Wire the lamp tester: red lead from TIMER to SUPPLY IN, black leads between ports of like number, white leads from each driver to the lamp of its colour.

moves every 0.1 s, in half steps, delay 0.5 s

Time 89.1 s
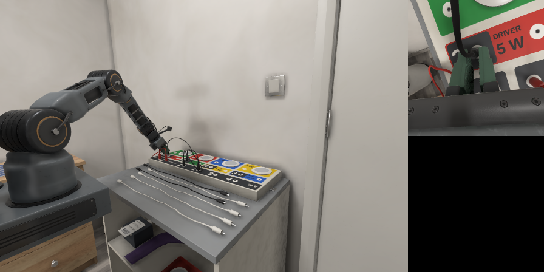C511 R445571523545581538563502422012e408477439

R500532497
hold
hold
R500514497
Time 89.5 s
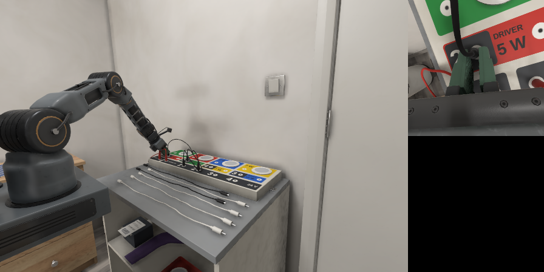C511 R445573523545581538563502422012e408479440

R500498497
R500496497
hold
hold
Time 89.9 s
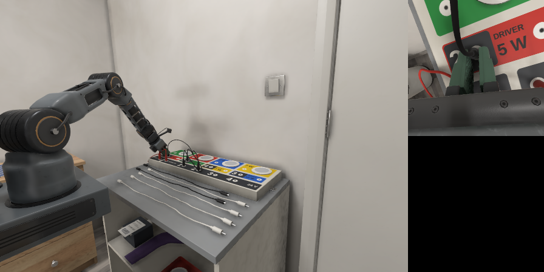C511 R445574523546580539562502422012e408480440

R500496500503500500510
hold
hold
hold
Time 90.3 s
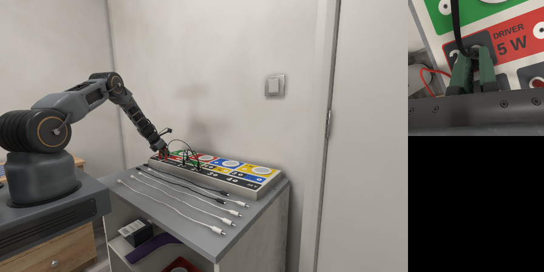C511 R445574523545581537563501422012e409479440

R502500497
hold
R497492493
R489474487
R481448482498498499500
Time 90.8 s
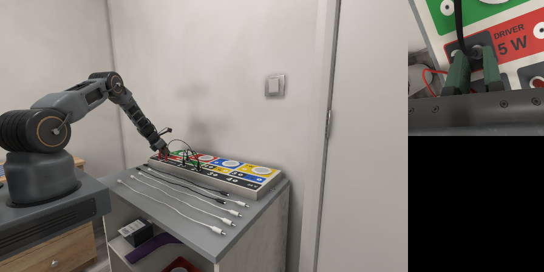C511 R445573523545581538563502422021e409479440

R477420481497498500500
R481408482494496501500
R493410485488492499500
R505424484481488499500
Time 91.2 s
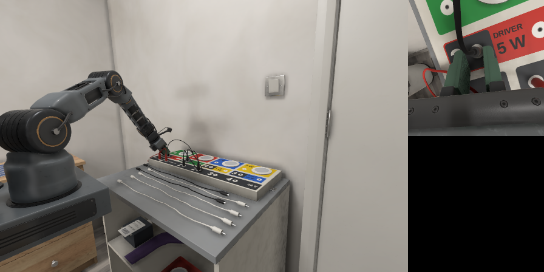C511 R444572522545581538563502422022e408478439

R514440478476484500500
R519462467472480502500
R525484459470478501500
R532498449468478499500
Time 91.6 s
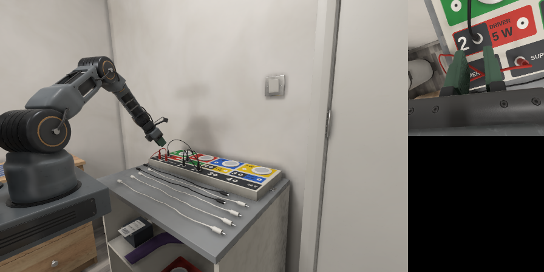C511 R441555518544582537564500424022e406466433

R538502441468478499500
R542502432467478501504
R548502424467478501500
R550500420468478499500
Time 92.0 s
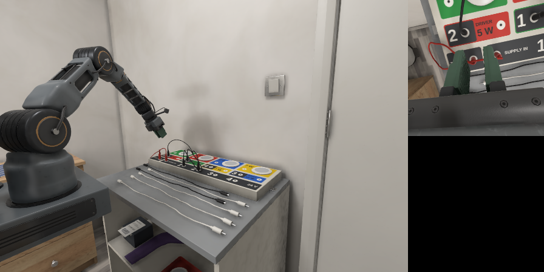C511 R443545513540588527573487433022e406460427

R551500419468478499500
R550500417468478499500
R551500419467478498500
R551500419467478498500
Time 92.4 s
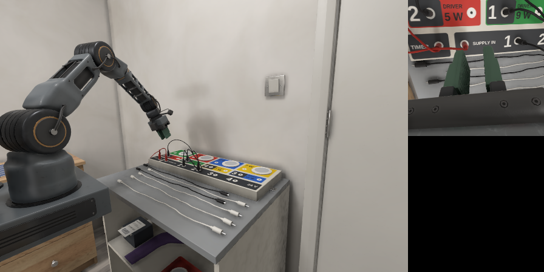C511 R451545500536592512583474451022e410457424

R551500419468480499500
R553500417468480499500
R553498420468478499500
R551500419468478499500
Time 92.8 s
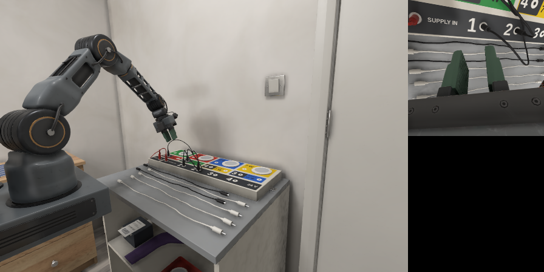C511 R462545482536593497589465472026e414454419

R551498419468478499500
R551498419468480499500
R553498420468480499500
R553498420468478499500
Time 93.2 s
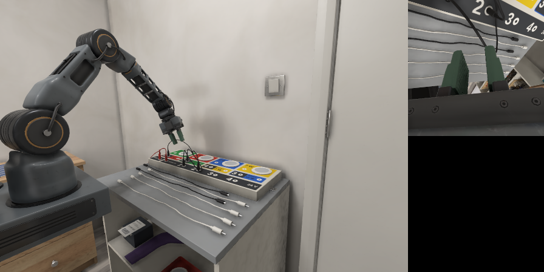C511 R473545465537591481592461495026e418452414

R554498418467478498500
R553496420467478498500
R552498421468478499500
R552496421468478499500
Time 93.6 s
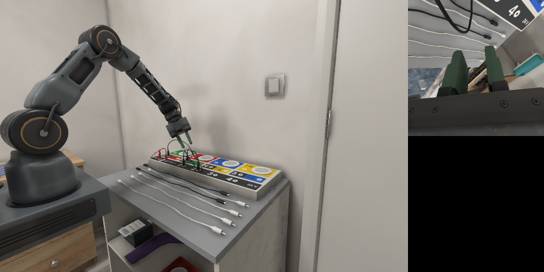C511 R484544448541585467591463519026e422451410

R551498423468478499500
R548498431468480499500
R543500437468480499500
R537514445468478499500
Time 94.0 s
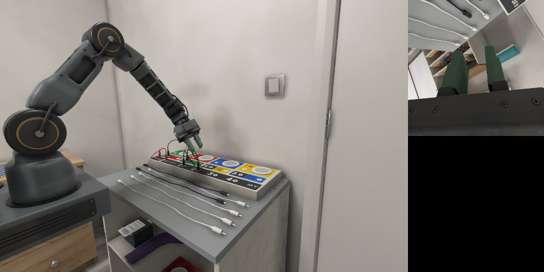C511 R495544431548576455586470542026e427451407

R531538453470478501500
R525568462473482500500
R520592472478486499500
R514604481486490499500
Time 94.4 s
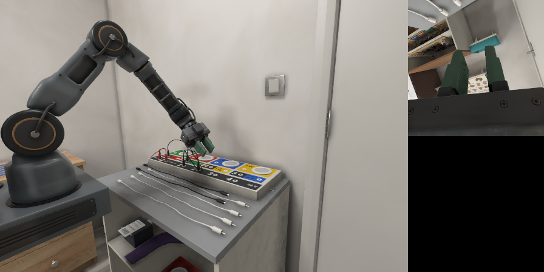C511 R506543415555565447578482560026e431451403

R507604490493494500500
R504588495
R501560498498498499500
R500534500
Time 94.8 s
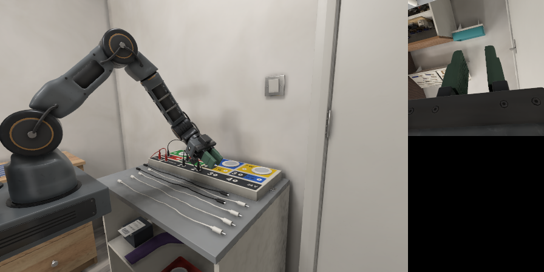C511 R512553406563553444568496573026e438457403

hold
hold
hold
hold
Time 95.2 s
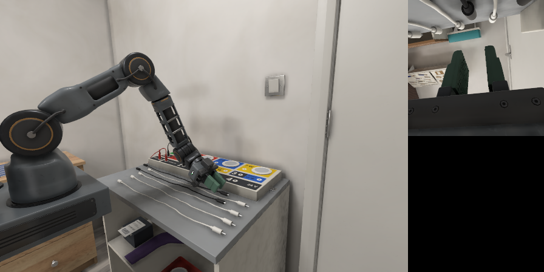C511 R514573404565550443566500576026e448471409

R499506502502502501496
R500514503
R502524504
R502530504
R500526503
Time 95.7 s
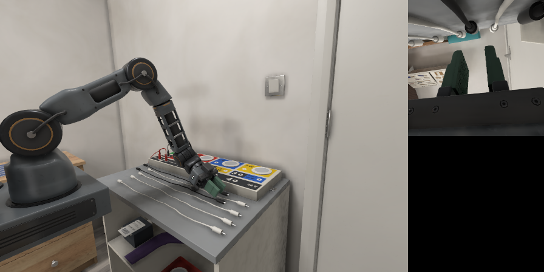C511 R514576404566550444565500576026e450475410

R500518500
R500510500
hold
hold
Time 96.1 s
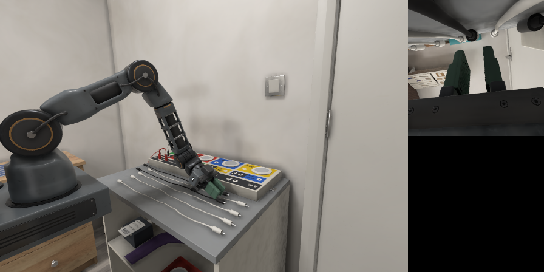C511 R514579404565551443566500575022e451477411

R500500500500500500478
hold
hold
hold
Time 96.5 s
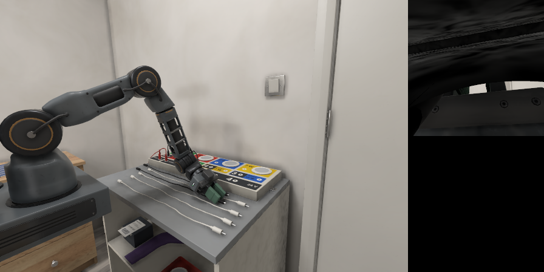C511 R514583405565550443566500575022e452481412

hold
hold
hold
hold
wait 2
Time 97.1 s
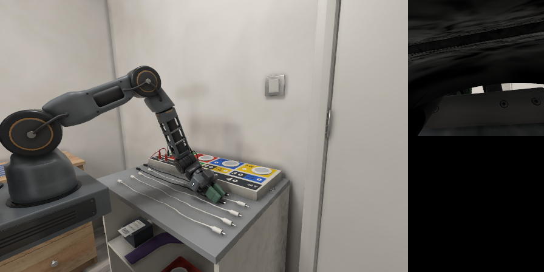C511 R514583404565550443566500575013e452481412

R497478500
R495452504
R493424507502500501500
R493412510505502504500
R495414511511504508500
R498426513518506513500
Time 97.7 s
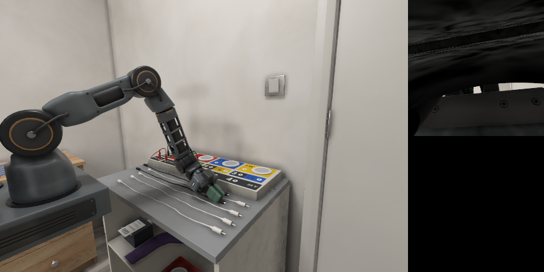C511 R514582405565550443566500575012e452481412

R501430516524508515500
R500432520529508518500
R500440524532508521500
R502452528531510522500
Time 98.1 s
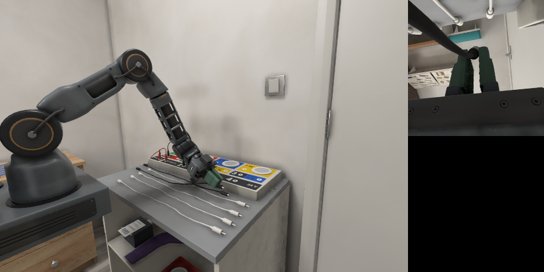C511 R512566406564553444566499575012e446469409

R502472531531510522500
R501488533532510521500
R499500532532510521500
R501502533532508521500
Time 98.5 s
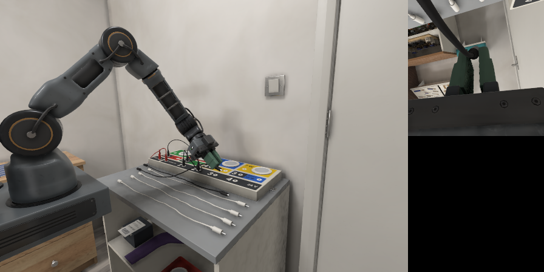C511 R512552410554570452571494571012e439456402

R500504534531508522500
R500502534531510522500
R500502534532510521500
R500502534532510521500
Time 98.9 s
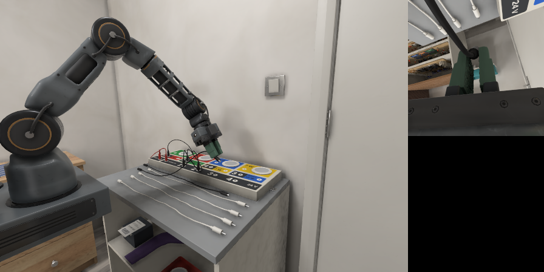C511 R512547416539586467577490563012e436452397

R501502533532508521500
R500500534534508522500
R500498534534510522500
R501500536532510521500
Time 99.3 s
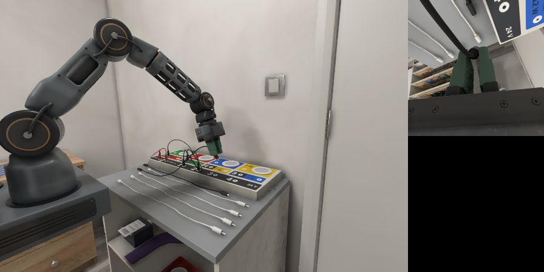C511 R512547424522596486583489555012e438453396

R503500534531510522500
R499498532531510522500
R499498529532510521500
R498502526532508521500
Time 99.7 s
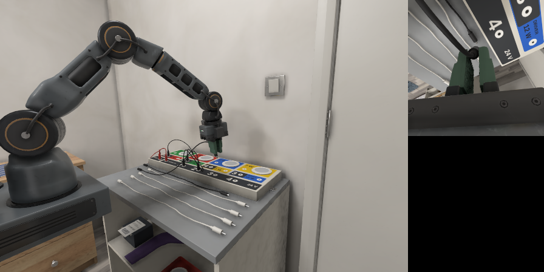C511 R512547431507599508588490547012e442455395

R501520523529508518500
R501546516524506515500
R500574510516504512500
R499590504510504507500
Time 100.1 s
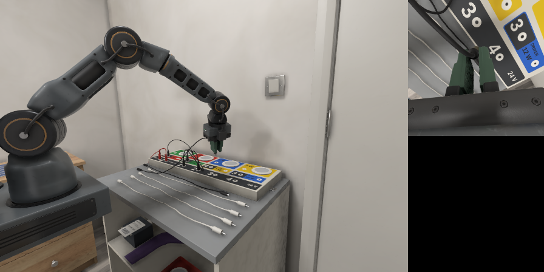C511 R512547438493595530592494539012e447459394

R499582502
R500558500
R500528500
hold
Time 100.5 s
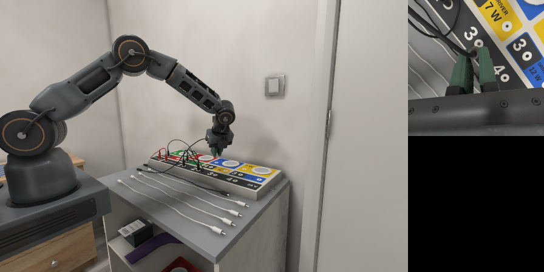C511 R512554442484586548594499533012e452465393

hold
R500500500
hold
R500504500
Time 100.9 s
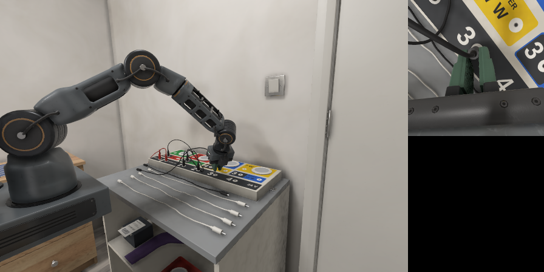C511 R512569443483584551595500532012e458474394

R501506498499500502500
R501510498
R500510500
R502510501
R502510501
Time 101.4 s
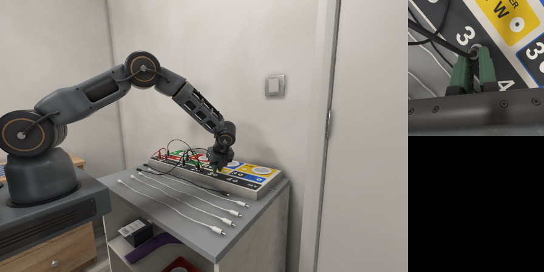C511 R512569443483584551595500532012e458474394

R500516500
R500520500
R500524500
R500528500
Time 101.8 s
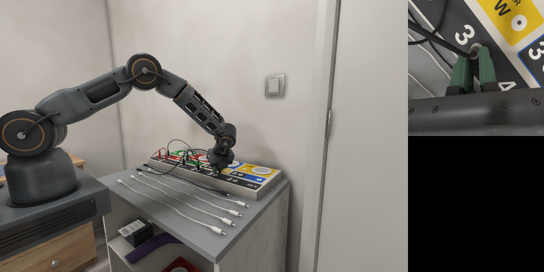C511 R512571443482585550595501532012e459476395

R500526500
R500530500
R500530500
R501528498
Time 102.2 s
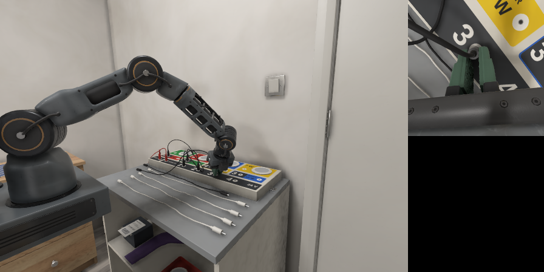C511 R512573443482584551595501532012e460477395

hold
hold
R501512498
R501500498
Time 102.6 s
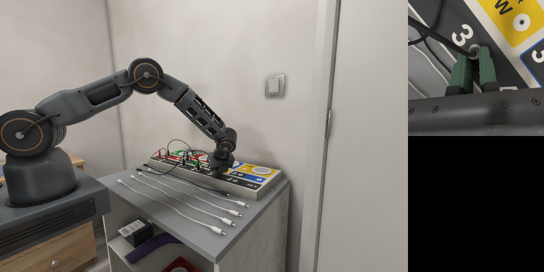C511 R512574443482583552595500532012e460479395

R501498498
hold
hold
R501498498500500500510
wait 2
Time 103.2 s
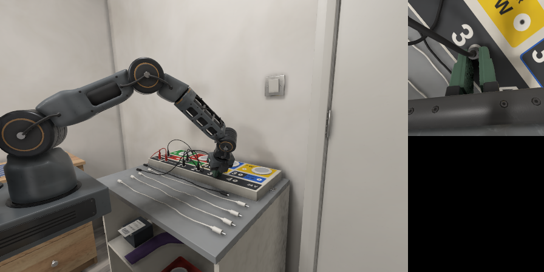C511 R512574443482584551595501532012e460478395

R501498498498500499500
hold
hold
R501490496
R505472484
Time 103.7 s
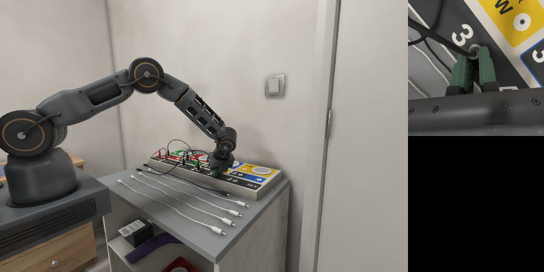C511 R512574443482584551595501532012e460478395

R508446476
R510422473499502502500
R505410479496504505500
R497412490494508508500
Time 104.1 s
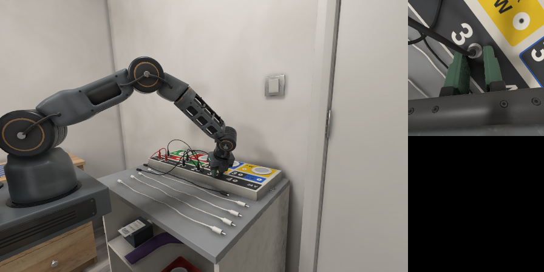C511 R512574443482585550595501532022e460478395

R490422503492512511500
R484436508489518515500
R479458509487522518500
R473482513485524521500
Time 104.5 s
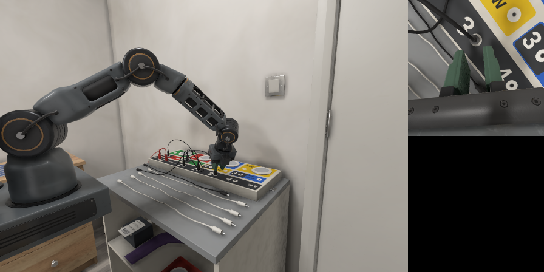C511 R514564438482585550595501532022e457472392

R467496518484526523500
R460500521482526522500
R455500522482526522500
R450500525484526523500
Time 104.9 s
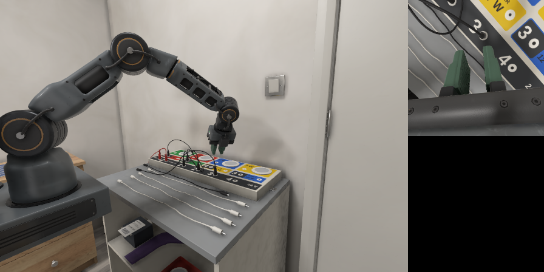C511 R512547438480586547597510523022e452463390

R445500529485528521504
R441500531483528520500
R439500533484526523500
R439500533484526523500
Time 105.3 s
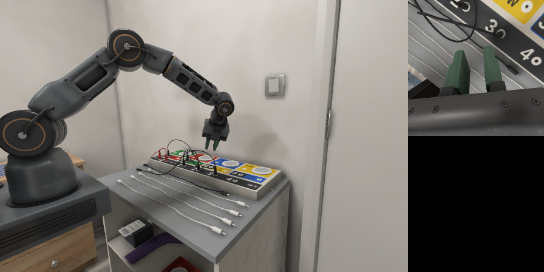C511 R506545441475588540596526502022e449461393

R438500532484526523500
R437500533484528523500
R438500534484528523500
R439498533484526523500
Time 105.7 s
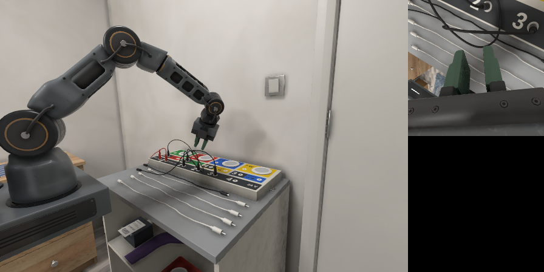C511 R494545447469588535590539479025e444458396

R439498533482526522500
R438500534482526522500
R438500534484526523500
R438498532485526521500
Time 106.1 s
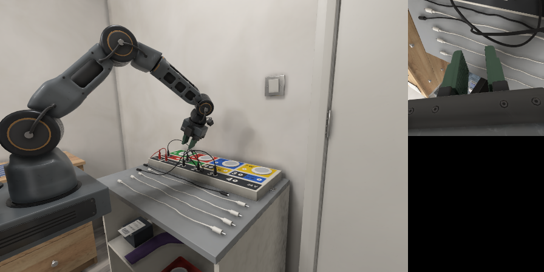C511 R481545454461587531576549457026e440456400

R438498532485528521500
R438498534484528523500
R438498534484526523500
R438498534484526523500
